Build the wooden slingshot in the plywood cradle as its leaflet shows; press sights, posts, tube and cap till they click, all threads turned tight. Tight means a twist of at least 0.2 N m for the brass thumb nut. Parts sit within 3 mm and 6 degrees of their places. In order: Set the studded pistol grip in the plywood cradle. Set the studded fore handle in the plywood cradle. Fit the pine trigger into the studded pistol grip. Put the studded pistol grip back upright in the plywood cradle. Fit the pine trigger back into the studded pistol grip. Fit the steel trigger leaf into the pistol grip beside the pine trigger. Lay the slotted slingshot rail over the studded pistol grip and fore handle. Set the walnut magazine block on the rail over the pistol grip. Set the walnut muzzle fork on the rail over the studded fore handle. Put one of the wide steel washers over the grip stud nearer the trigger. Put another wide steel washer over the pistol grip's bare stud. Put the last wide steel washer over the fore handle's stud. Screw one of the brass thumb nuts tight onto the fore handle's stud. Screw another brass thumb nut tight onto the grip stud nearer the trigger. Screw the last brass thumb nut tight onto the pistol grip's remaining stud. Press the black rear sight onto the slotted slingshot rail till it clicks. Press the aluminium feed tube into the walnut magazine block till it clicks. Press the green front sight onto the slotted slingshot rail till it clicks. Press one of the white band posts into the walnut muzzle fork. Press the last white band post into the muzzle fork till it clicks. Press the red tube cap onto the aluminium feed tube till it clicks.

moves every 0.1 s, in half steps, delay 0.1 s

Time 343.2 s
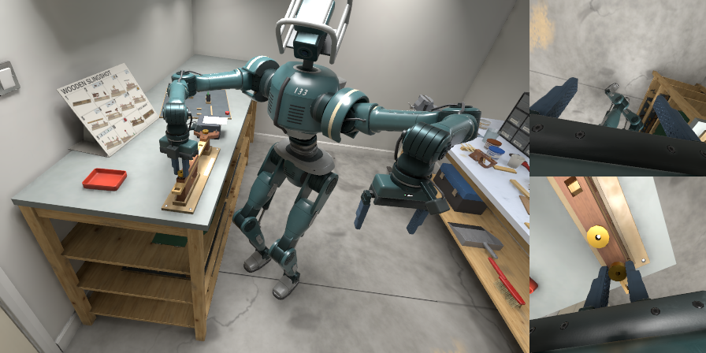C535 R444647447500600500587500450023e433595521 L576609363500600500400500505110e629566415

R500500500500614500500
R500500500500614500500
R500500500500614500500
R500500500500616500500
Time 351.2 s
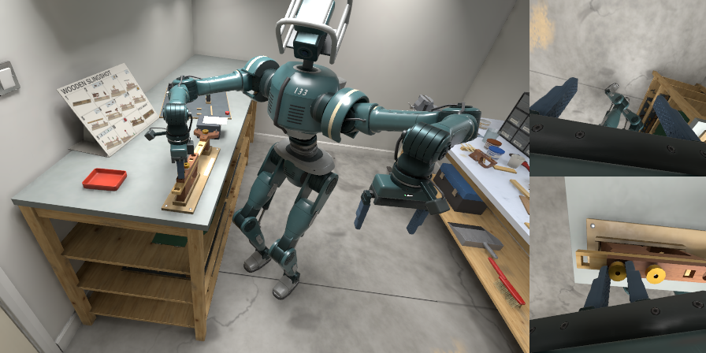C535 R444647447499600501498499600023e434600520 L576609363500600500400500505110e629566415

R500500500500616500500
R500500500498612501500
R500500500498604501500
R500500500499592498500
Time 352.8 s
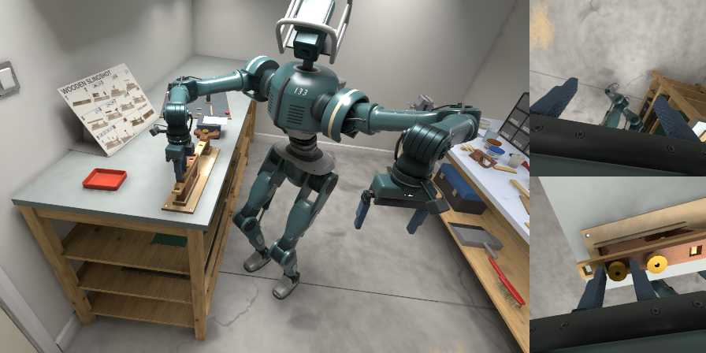C535 R444647447500600500490500600035e434600521 L576609363500600500400500505110e629566415

R500500500500388500500
R500502500500388500500
R500500500500388500500
R500500500500388500500
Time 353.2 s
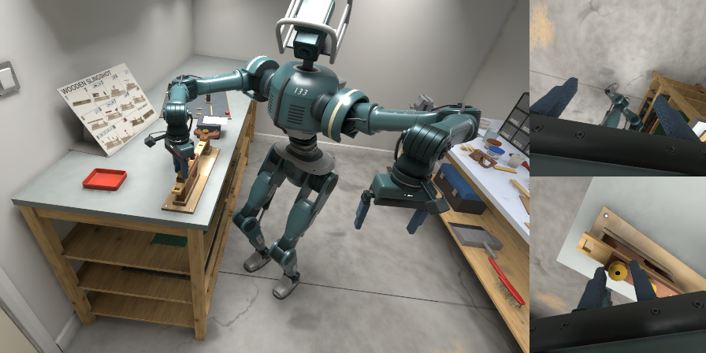C535 R444647447500600501420499560035e433598521 L576609363500600500400500505110e629566415

R500500500498388501500
R500500500498386501500
R500500500500386500500
R500500500500388500500
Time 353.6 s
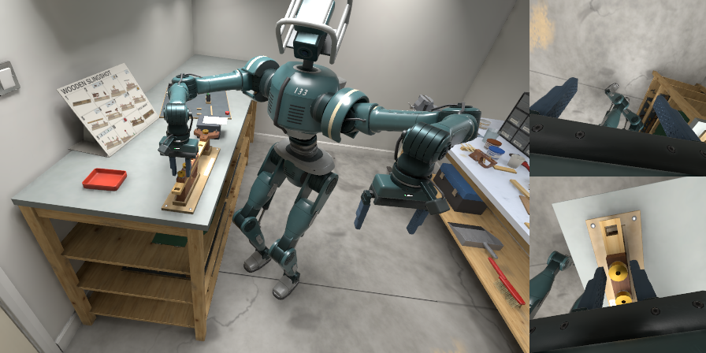C535 R444647447499600500402499482035e433597521 L576609363500600500400500505110e629566415

R500500500500388500500
R500500500500388500500
R500500500500388500500
R500500500500386500500
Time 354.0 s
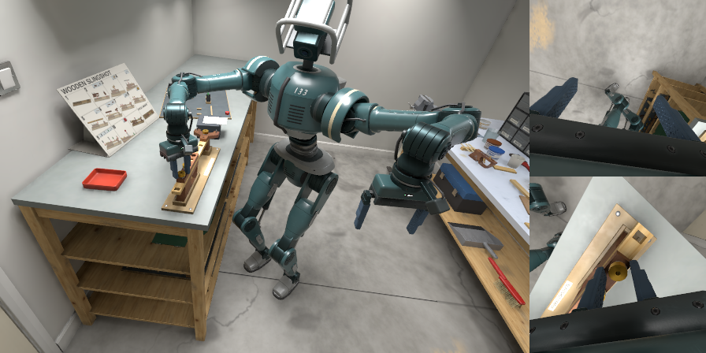C535 R444647447500600500445500416035e433597521 L576609363500600500400500505110e629566415

R500500500500386500500
R500500500500388500500
R500500500500388500500
R500500500500388500500
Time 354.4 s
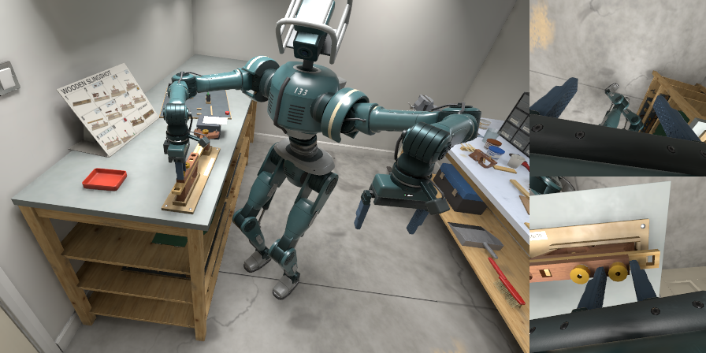C535 R444647447500600500525501403035e433596521 L576609363500600500400500505110e629566415

R500500500500388500500
R500500500500386500500
R500500500500386500500
R500500500500402500479
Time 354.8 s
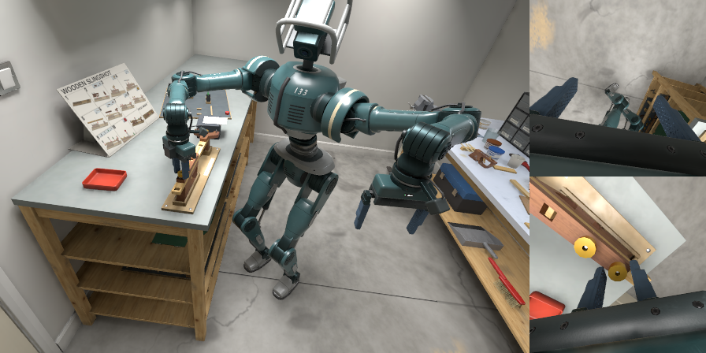C535 R444647447500600501588500452035e433595521 L576609363500600500400500505110e629566415

R500500500500480500500
R500500500500562500500
R500500500500606500500
R500500500500614500500
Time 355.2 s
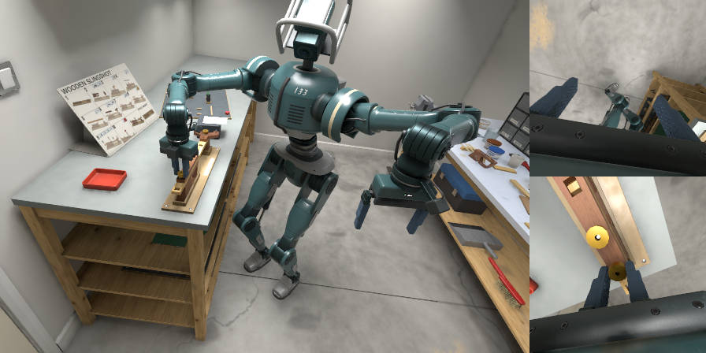C535 R444647447500600501587501450023e433595521 L576609363500600500400500505110e629566415

R500500500500614500500
R500500500500616500500
R500500500500616500500
R500500500500614500500
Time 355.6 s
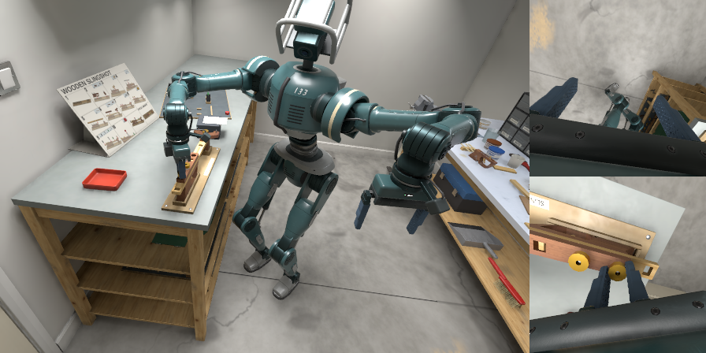C535 R444647447500600500521501402023e433596521 L576609363500600500400500505110e629566415

R500500500500614500500
R500500500500614500500
R500500500500614500500
R500500500500614500500
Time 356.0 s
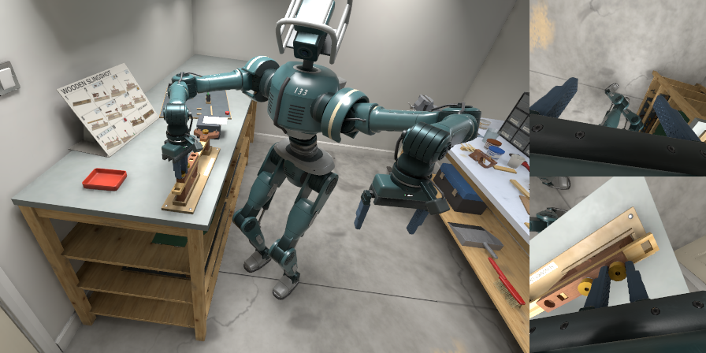C535 R444647447499600500442500418023e433597521 L576609363500600500400500505110e629566415

R500500500500616500500
R500500500500616500500
R500500500500614500500
R500500500499610498500
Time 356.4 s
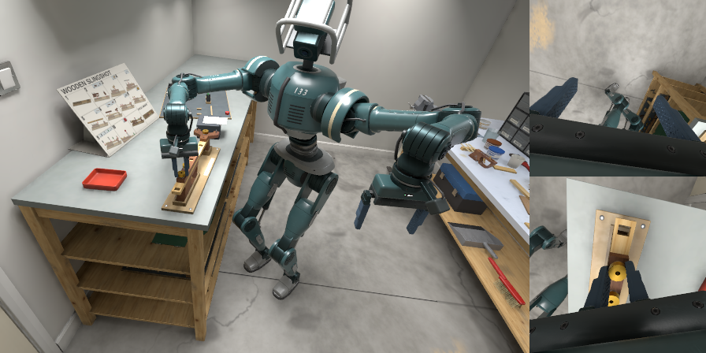C535 R444647447499600500401499489023e433598521 L576609363500600500400500505110e629566415

R500500500499594498500
R500500500500574500500
R500500500500564500500
R500500500500562500500
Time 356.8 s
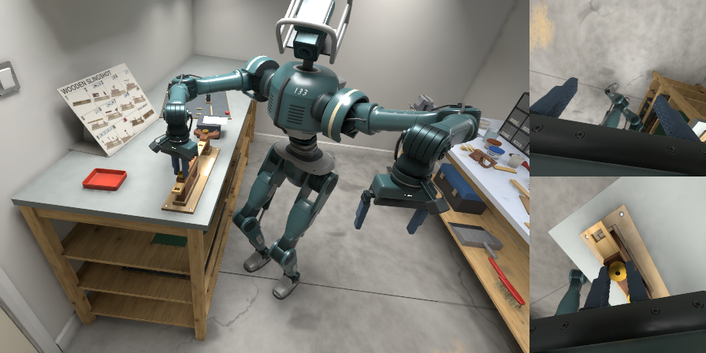C535 R444647447499600500413499550023e433599521 L576609363500600500400500505110e629566415

R500500500500562500500
R500500500500562500500
R500500500500562500500
R500500500499562498500
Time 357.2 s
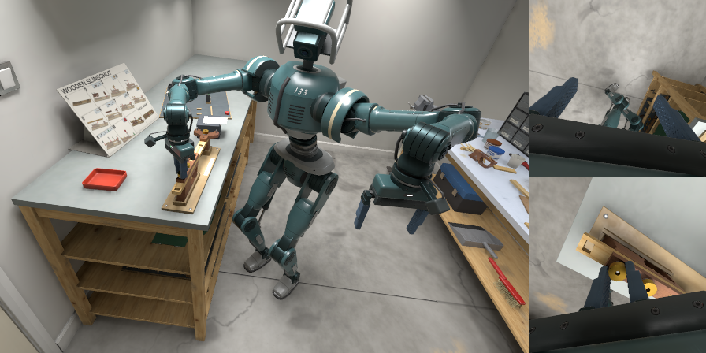C535 R444647447499600501444499583023e434599521 L576609363500600500400500505110e629566415

R500500500499562498500
R500500500500562500500
R500500500500562500500
R500500500500562500500
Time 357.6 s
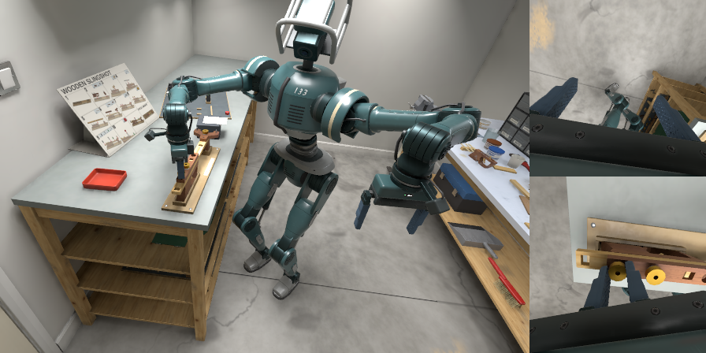C535 R444647447499600501485499599023e434600520 L576609363500600500400500505110e629566415

R500500500500496500500
hold
hold
hold
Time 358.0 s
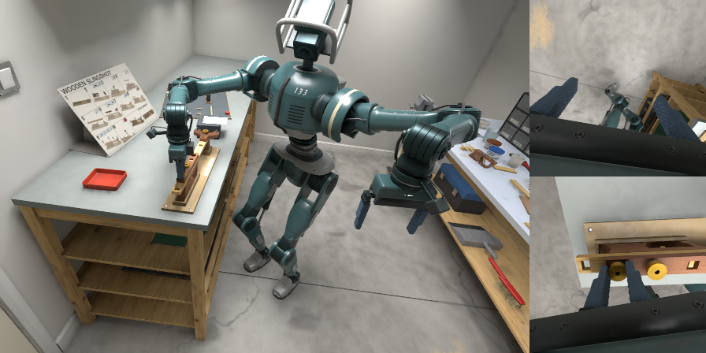C535 R444647447499600501490499600023e434600520 L576609363500600500400500505110e629566415

hold
R500500500500496500512
hold
hold
hold
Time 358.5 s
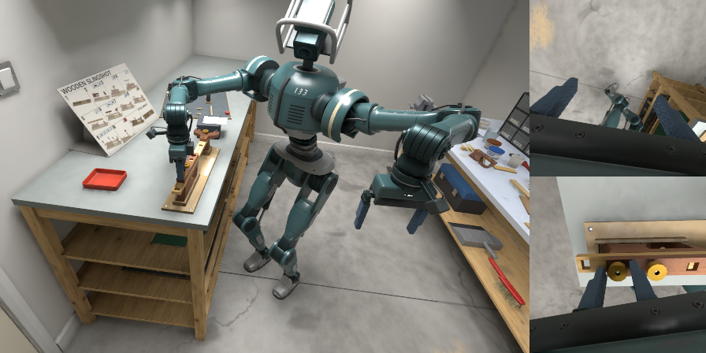C535 R444647447499600501489499599035e434600520 L576609363500600500400500505110e629566415

hold
R500486500
R499470503500500500491
R499458517
R496456535
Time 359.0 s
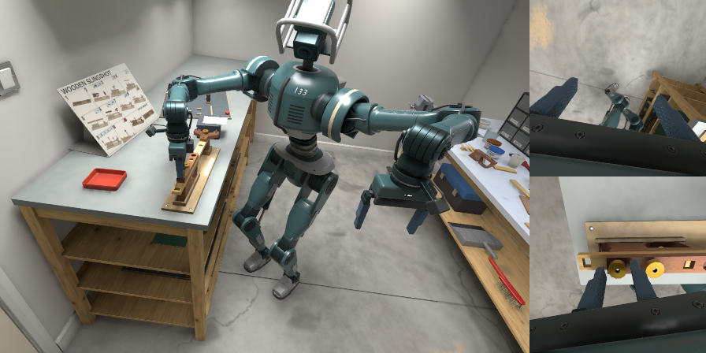C535 R444643447499600501488499599029e433598521 L576609363500600500400500505110e629566415

R490468564
R487486592500498500500
R486500609
R486504613
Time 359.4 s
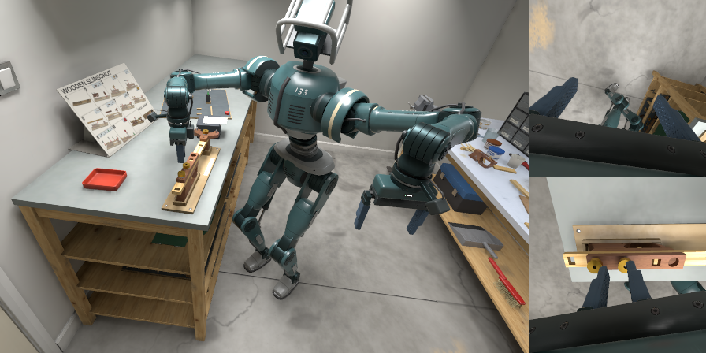C535 R441638462499600500488500599026e427597538 L576609363500600500400500505110e629566415

R486504613
R488504612
R488504612502498499500
R487504615
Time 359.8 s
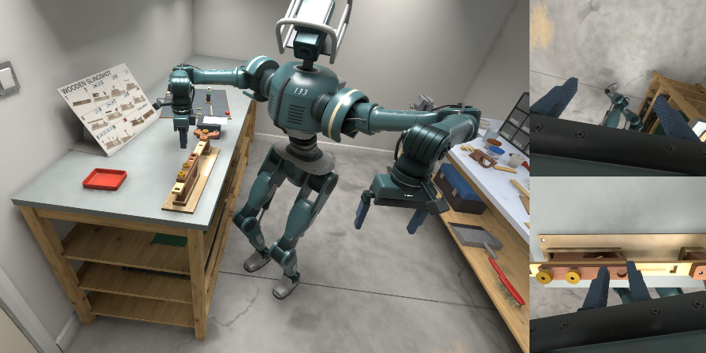C535 R439639486499600500488500599026e426598562 L576609363500600500400500505110e629566415

R487504615
R489504614500498500500
R490502611
R490502611
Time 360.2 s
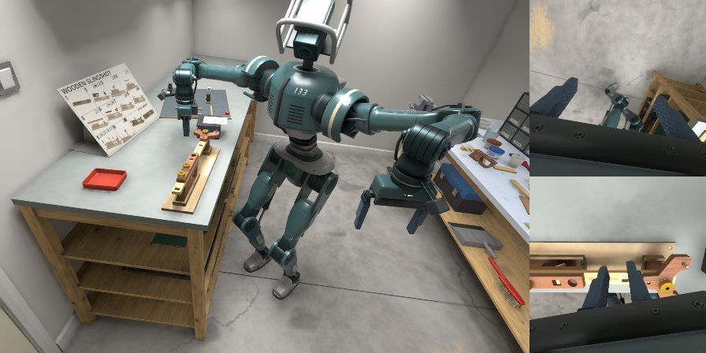C535 R436639510499600500486500599026e433596588 L576609363500600500400500505110e629566415

R491504613
R491506613
R491506613503498501500
R491506613
